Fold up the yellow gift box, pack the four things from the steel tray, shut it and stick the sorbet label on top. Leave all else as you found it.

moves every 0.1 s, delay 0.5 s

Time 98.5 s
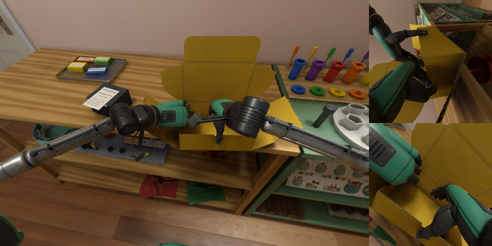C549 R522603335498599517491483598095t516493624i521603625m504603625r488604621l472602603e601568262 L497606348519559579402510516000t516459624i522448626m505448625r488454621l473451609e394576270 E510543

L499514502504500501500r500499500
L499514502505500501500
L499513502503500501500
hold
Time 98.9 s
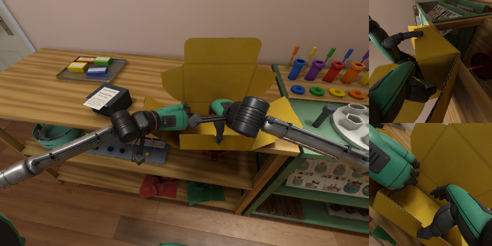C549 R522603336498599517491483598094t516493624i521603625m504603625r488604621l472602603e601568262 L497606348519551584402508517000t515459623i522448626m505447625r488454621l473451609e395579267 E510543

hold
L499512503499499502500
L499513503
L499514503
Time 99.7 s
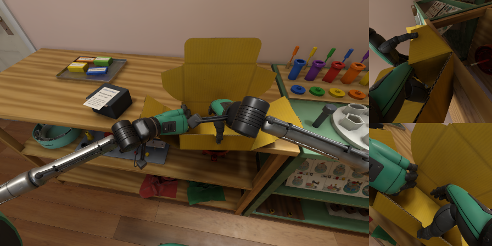C549 R522603336499598517491483598094t516494624i521603625m504603625r488604621l472602603e601568262 L498607348519542589402507517000t514459623i522448626m505447625r487453621l473451609e395582264 E510543

L498515502
L498515502501500502500
hold
hold
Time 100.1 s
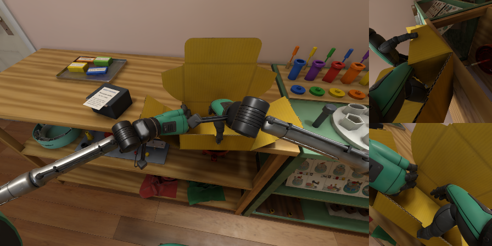C549 R522603336498598517491483598094t516494624i521603625m504603625r488604621l472602603e601568262 L498607349519541589402507518000t514459623i522448626m505447625r487453621l473451609e396583264 E510543

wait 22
Rt499501500
hold
hold
hold
hold
hold
Rt500502501
hold
R500499502t500505502i500497500m500498500r500497500l500499501
R500487501501494499500t500504501i500492500m500493500r500492500l500495503
R500471501504487497500t500502500i500487500m500488500r500487500l500491504
R500461501505483495500t499500500i500488500m500488500r500487500l500491504
R500462501505482494500t499500500i500489500m500488500r500488500l500490503
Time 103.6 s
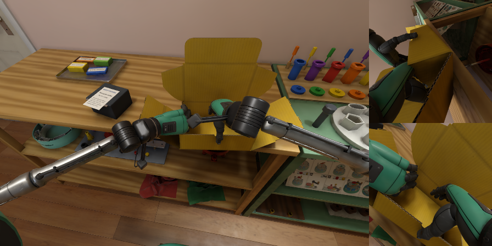C549 R522603336498598517491483598094t515493624i521603625m504603625r488604621l472602603e601568262 L498607348519541589402507518000t514459623i522448626m505447625r487453621l473451609e395582264 E510543

R499470501506482494500t500508501i500498500m500499500r500495500l500497501
R500479501506483495500t500501500i500499500m500499500
R503488500505483495500t500506500i500498500m500497500r500498500l499500499e513486492
R508494501505482495500t500508499l499500499
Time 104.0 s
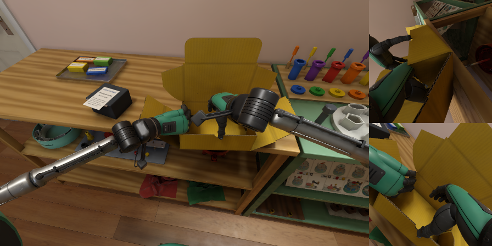C549 R522593336500598522476479595081t515495624i521590625m504592625r488592621l473592608e604563262 L498607348519541589402507518000t514459623i522448626m505447625r487453621l473451609e395582264 E510543

R514498501505482495500t500510500m500496500l499500499
R521499501505482495500t500503500i500497500m500498500l499502499
R528499502505482495500t501516499i500490499m500494499l499503498
R532499503505482495500t500503500i501500500m500499500l499504498
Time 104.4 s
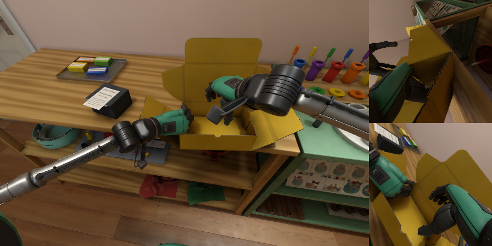C549 R522583335502595530452474584073t515499625i521586625m504588625r488586621l473586610e608557260 L498607348519541589402507518000t514459623i522448626m505447625r487453621l473451609e395582264 E510543

R536500505505483495500t500509500i500497500m500498500l499504498
R538500506506483495500t499495500i500506500m500503500l500503499
R539500508506482495500m500502500l499504499
R538500509505482494500t500496500
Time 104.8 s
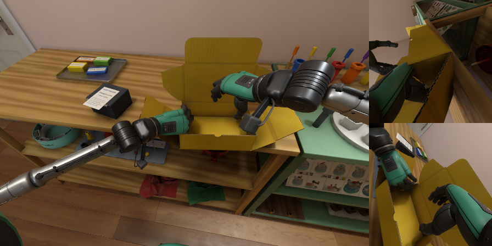C549 R530582335500593538430473566059t515508625i521581625m504583625r488584621l473582611e616552252 L498607348519541589402507518000t514459623i522448626m505447625r487453621l473451609e395582264 E510543

R536500511505482494500i500501500
R533500513506482494500
R529500517506482495500
R525501520505483495500
